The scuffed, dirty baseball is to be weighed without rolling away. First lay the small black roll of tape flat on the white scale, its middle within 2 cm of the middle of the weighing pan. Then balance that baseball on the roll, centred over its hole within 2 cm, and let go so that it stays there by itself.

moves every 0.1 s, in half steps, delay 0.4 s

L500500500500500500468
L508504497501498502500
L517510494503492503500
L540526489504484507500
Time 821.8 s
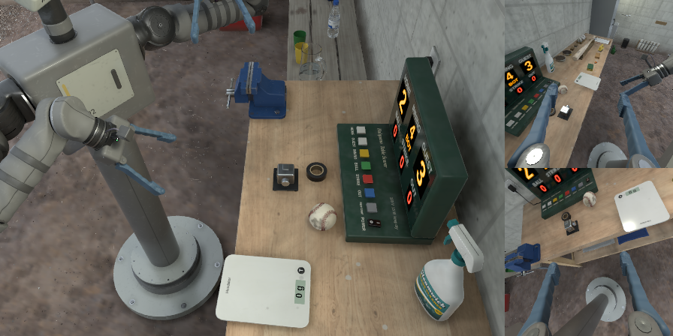C550 R438682409562577514487528405124e346662341 L475634468517545412401503483124e491667573

L568542481508472512500
L587560475511462515500
L598570471514456516500
L595580470515454518500
L593586469515454518500
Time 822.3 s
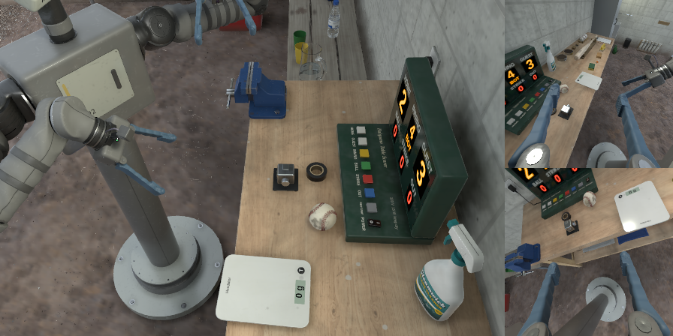C550 R438682409562577514487528405124e346662341 L477635467518546413402502480106e491667573

L588592468515454518500
L580598469514454516500
L572604469514454516500
L563610466513454519500
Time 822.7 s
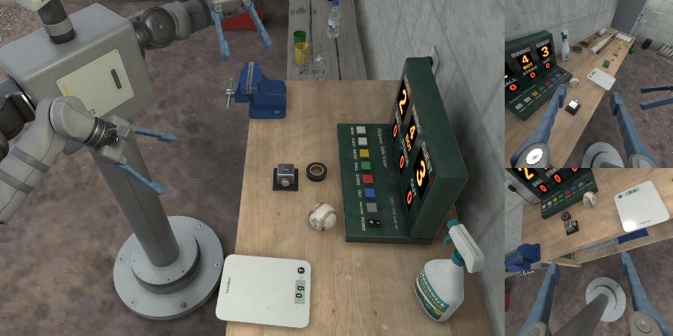C550 R438682409562577513487528405124e346662341 L490645462531553421408496461092e489662577

L554614465513456519500
L545616466513456519500
L539620466515456518500
L535622467515456518500
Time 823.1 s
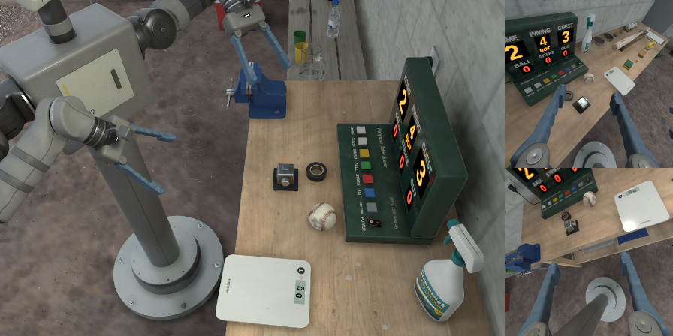C550 R438682409562577513487528405124e346662341 L503659458543563435421491439092e481636581

L534622470515456518500
L533622472513456519500
L536622475513456519500
L539622477513456519500
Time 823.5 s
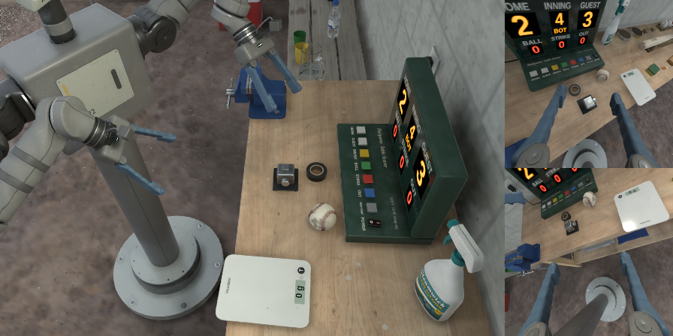C550 R438682409562577513486527405124e346662341 L511676453550572451439489422092e484614567

L541620478515456518500
L544618481515456518500
L544612485514458516500
L542602488511460515500
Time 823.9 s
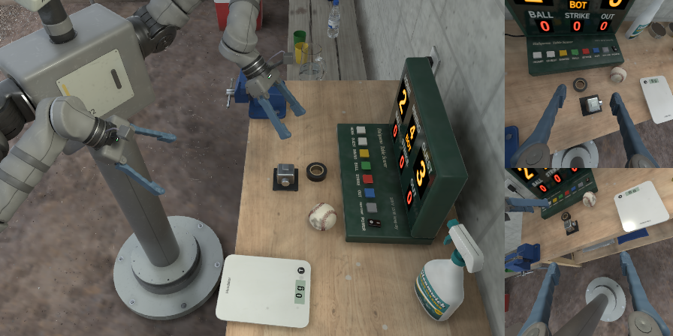C550 R438682409562577513486527405124e346662341 L517695448552580470460491409092e491607544

L535584492509468514500
L528562497506476511500
L516538499504486507500
L508520499
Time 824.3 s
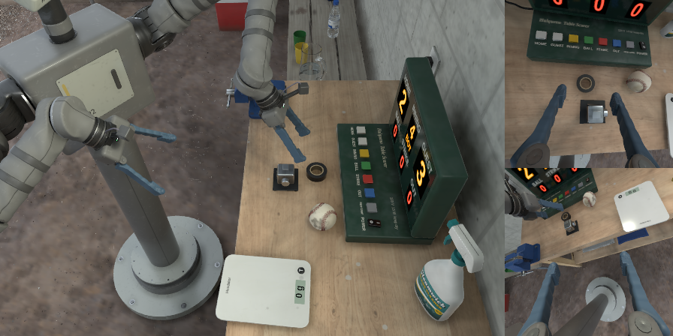C550 R438682409562577513486528405124e346662341 L524713445549587488483496401092e497611523

hold
hold
hold
L503502501
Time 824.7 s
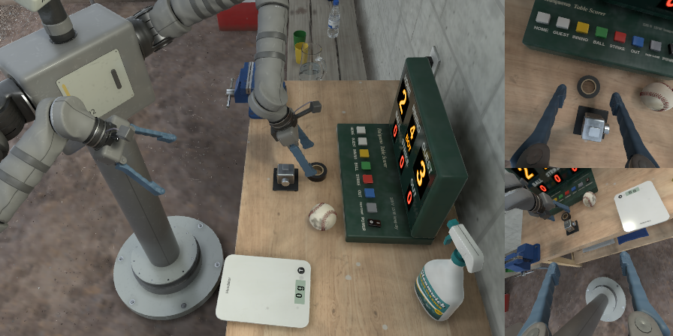C550 R438682409562577513487528405124e346662341 L529724444544590499499500400092e501617513

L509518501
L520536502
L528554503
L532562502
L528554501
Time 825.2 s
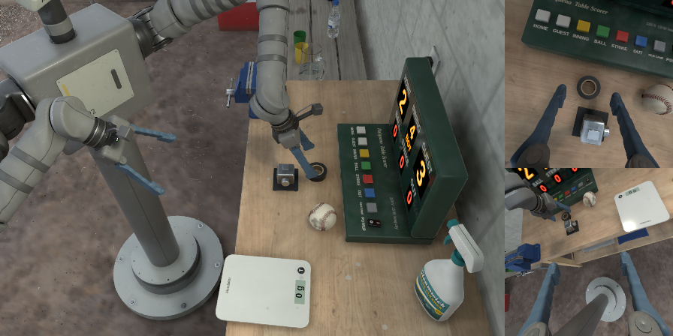C550 R438682409562577514487528405124e346662341 L529725444543590500500500400092e501618512

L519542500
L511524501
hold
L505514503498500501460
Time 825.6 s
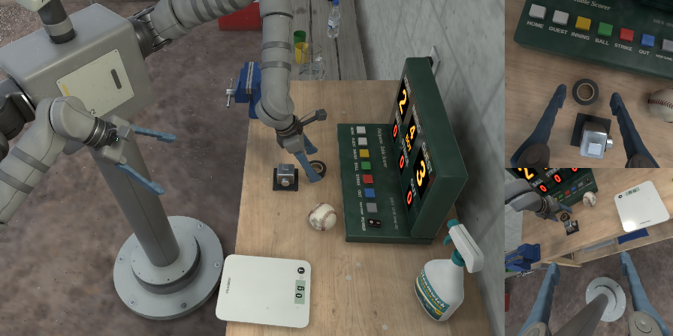C550 R438682409562577514487528405124e346662341 L532732444543590500500500400092e502622510

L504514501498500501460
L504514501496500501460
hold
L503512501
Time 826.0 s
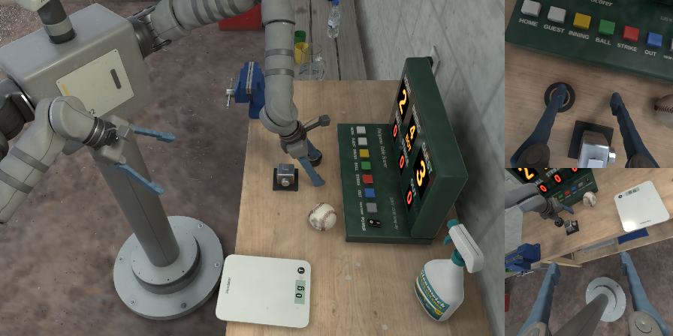C550 R438682409563577514487528405124e346662341 L534736444544590501500501400093e503625508

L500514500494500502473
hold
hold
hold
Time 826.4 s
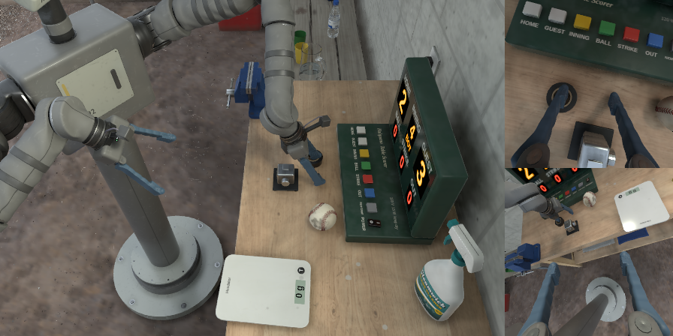C550 R438682409563577514487528405124e346662341 L535736445544590503501503400074e503624508

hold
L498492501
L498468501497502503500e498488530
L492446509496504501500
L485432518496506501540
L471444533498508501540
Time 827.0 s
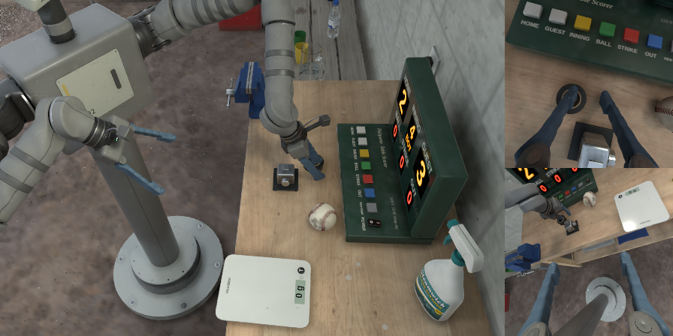C550 R438682409563577514487528405124e346662341 L535735445545589502501502400047e503624508

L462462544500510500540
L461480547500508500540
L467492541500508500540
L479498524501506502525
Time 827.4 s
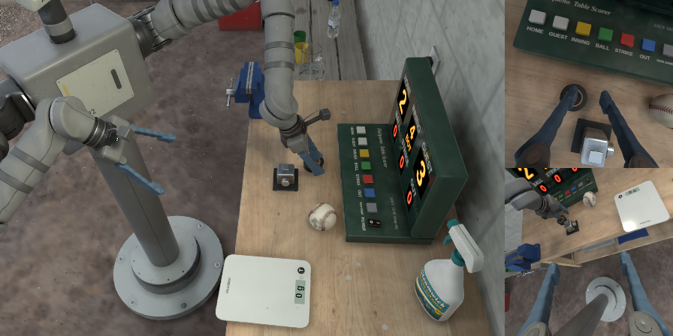C550 R438682409562577514487528405124e346662341 L534730445544590500499500400047e502622513

hold
hold
L499500503500500500500
hold
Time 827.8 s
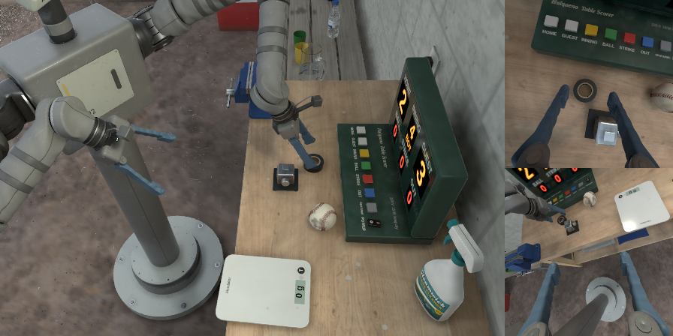C550 R438682409563577514487528405124e346662341 L529725452544590497494500400087e501618522

hold
hold
hold
L510520499
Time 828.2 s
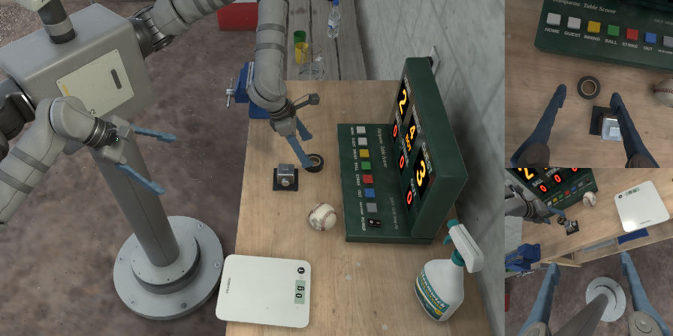C550 R438682409562577514487528405124e346662341 L527725454543590497493500400092e501618524

L518538498
L529558499
L531564498
L527558499
L521544499
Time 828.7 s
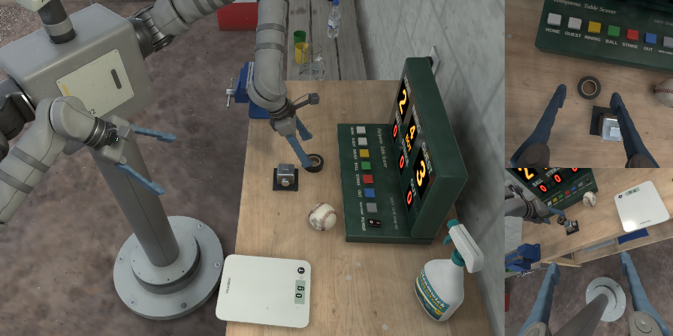C550 R438682409562577514487528405124e346662341 L528725454544590497493500400092e501618524

L513526500
hold
hold
L500502500500500500460
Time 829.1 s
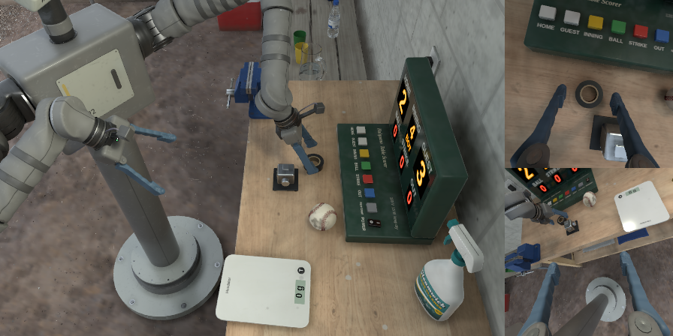C550 R438682409562577513487528405124e346662341 L532734453543590497493500400092e503623521

L500500500500500500460
L500500500500500500460
hold
L500500500500500500460
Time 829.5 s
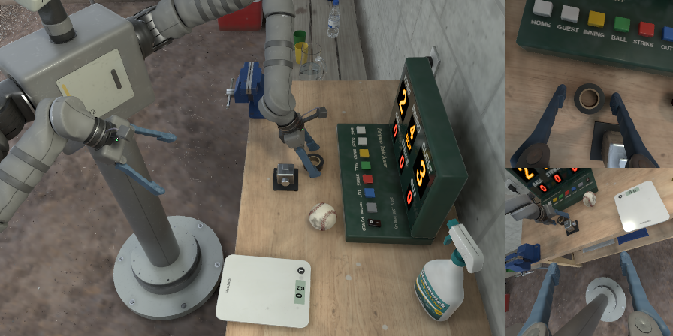C550 R438682409562577514487528405124e346662341 L534737453544590497493500400092e504625520

L500500500500500500475
hold
hold
hold
hold
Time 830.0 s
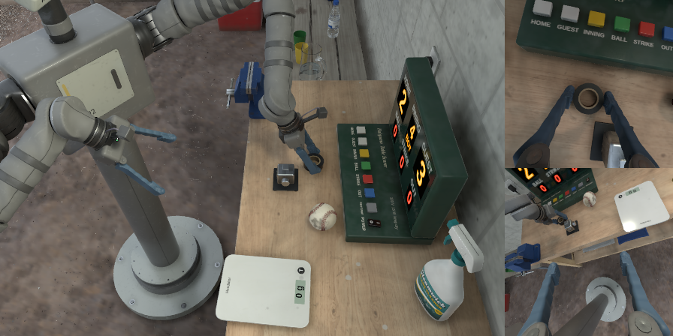C550 R438682409562577514487528405124e346662341 L534737453544590497493500400061e504625520

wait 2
L500484500500502500500
L499464503500508500500
L494428513499518498500
L490396527500530494500
L483380544499540492500
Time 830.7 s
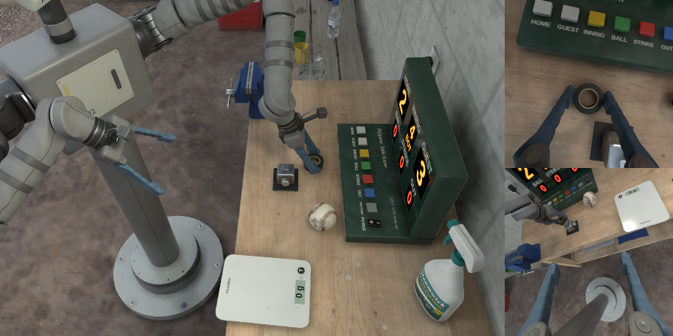C550 R438682409562577514487528405124e346662341 L534737453544590497493500400060e504625520

L479380556499548490500
L474392566498550488500
L470404569496550489500
L471422565496546489500
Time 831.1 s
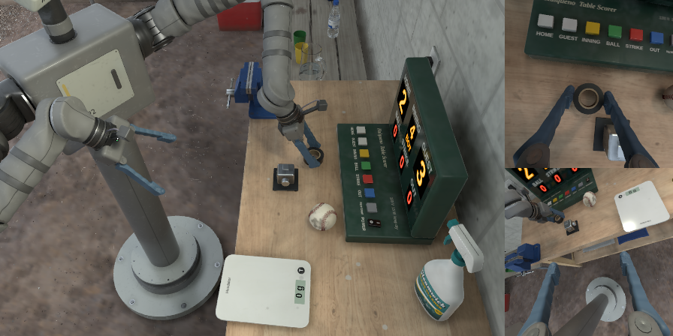C550 R438682408562577514487528405124e346662341 L533729455544589493485500401060e502621526

L473438558497540491500e443560650
L477450550497536491500e445572630
L477458544495536491500e440552611
L477460537493538492500e429512589
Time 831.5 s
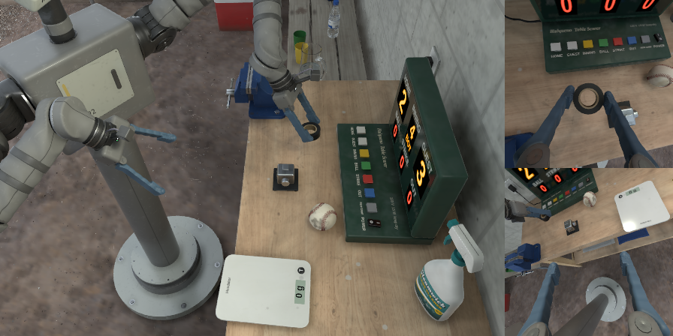C550 R438682409563577514487528405124e345662341 L530711464546587480461500408060e493616551

L478462535492540490500e419480574
L481462532490542491500e413466563
L482468527488546489500e415466556
L484474516486548490500
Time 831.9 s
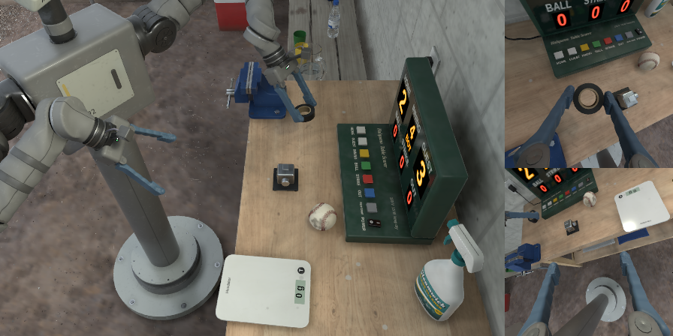C550 R438682409563577514487528405124e345662341 L526702473545584468443500418060e485625573

L487482504484548489500
L490492491482548489500
L494502477482548489500
L498512463480550490500
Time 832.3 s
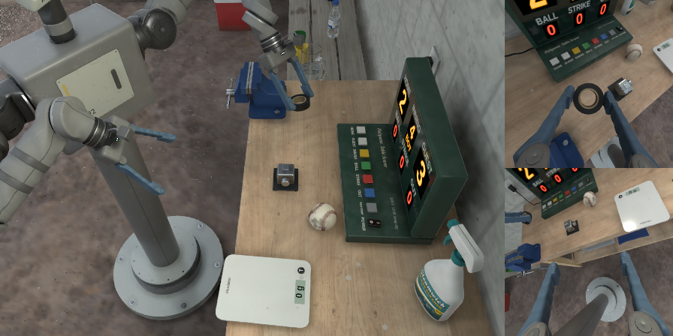C550 R438682409563577514487528405124e346662341 L523697478540580455426500433060e472621584

L500522449480550490500
L502532436478550492500
L500538420478548492500
L497546398479546494500
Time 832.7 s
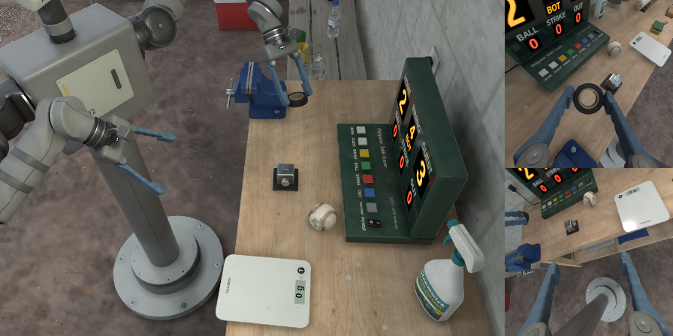C550 R438682409563577514487528405124e346662341 L521695477531573439411499454060e466622589

L491548379484540495500
L483548367489530497500
L478542358496518499500
L472536355502506499500
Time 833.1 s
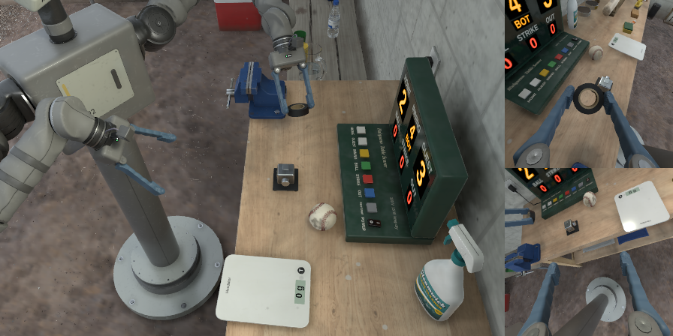C550 R438682409563577514487528405124e346662341 L521699469516565425402499479060e473637589

L468532355508496499500e573620385
L468526355513488500500
L464522356515480499500
L464516356519474500500
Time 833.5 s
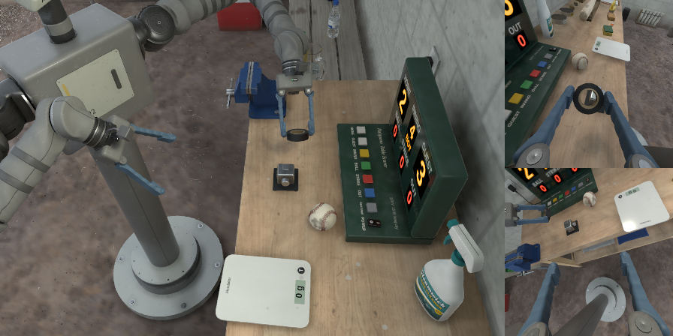C550 R438682409562577513487528405124e346662341 L519706450502559419400500498060e487657579

L462514357520470502500
L460510355522466501500
L458510356522464503500
L456508357522464503500
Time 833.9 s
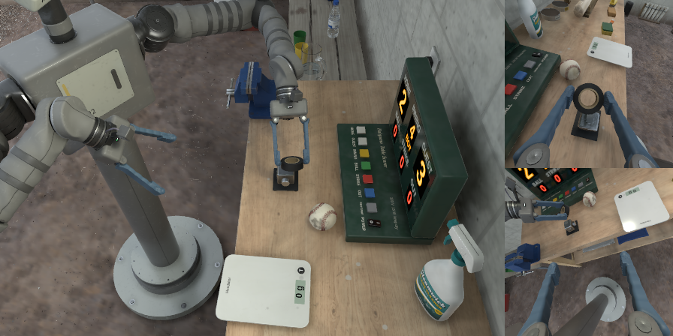C550 R438682409562577513487528405124e346662341 L513711428503563422400499495060e497675560

L455510359523464505500
L453512360523464507500e495458291
L451514360523464507500e484428294
L453518360524464509500e469406301
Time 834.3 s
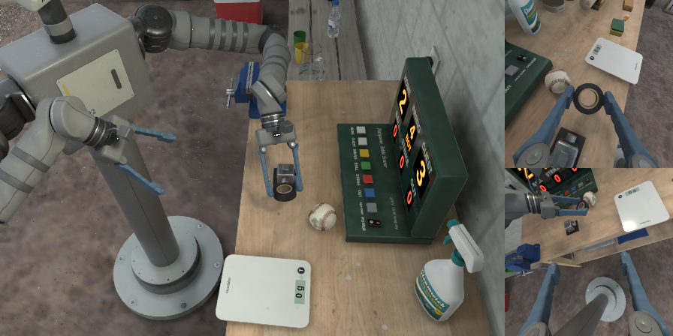C550 R438682409562577513486528405124e346662341 L507714406514571431402499479060e504683532

L453524362522466509500e452400307
L457534365520466510500e429414315
L460542374518468511500e414444331
L467550395514472510500
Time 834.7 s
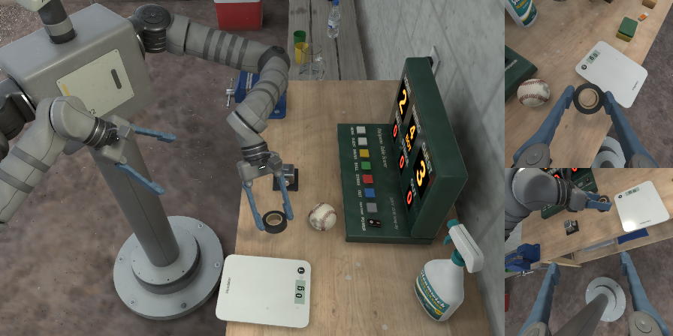C550 R438682409562577513486528405124e346662341 L500716384523580444408499461060e504680500

L473552420511480507500
L481550449506488504500
L489540474
L496526489
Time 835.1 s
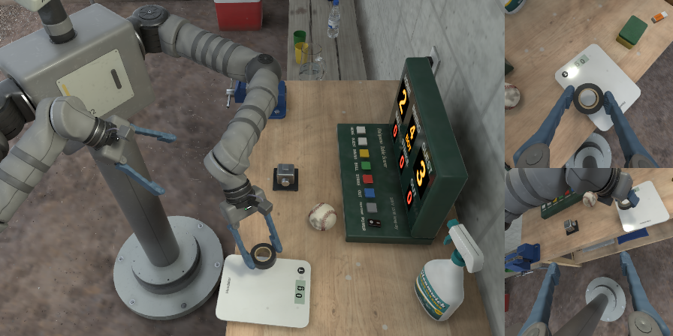C550 R438682409562577513486528405124e346662341 L493720363527587459417500445060e495666471

hold
hold
hold
hold
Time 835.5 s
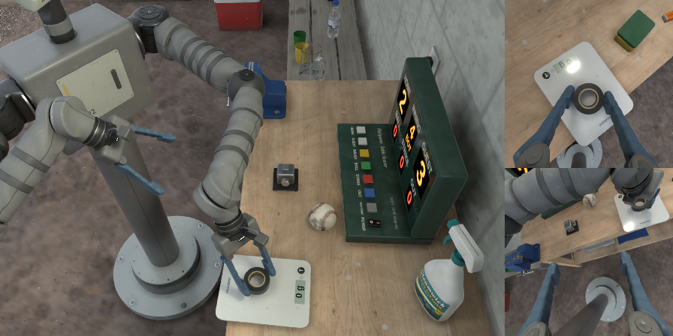C550 R438682409562577513487528405124e346662341 L489728353528590466422501437060e485667457

L500502500
L500506500
L500510500
L500514500
L500516500
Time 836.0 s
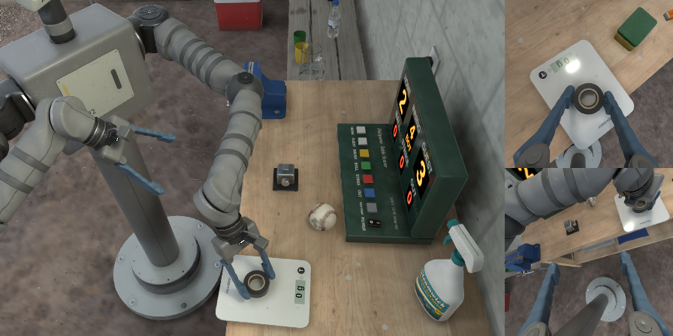C550 R438682409562577514487528405124e346662341 L489729352528590466422500437060e484668457

L500516500
L500514500e500496500
L500510500e501490497
L500506500e502488499
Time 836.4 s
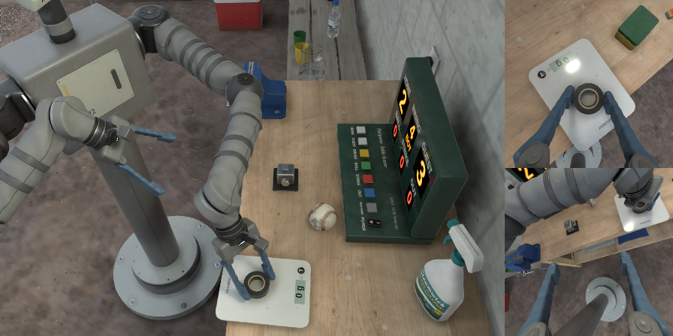C550 R438682409562577514487528405124e346662341 L489731352528590466422500437060e484669457

hold
hold
hold
L500502500500500500532
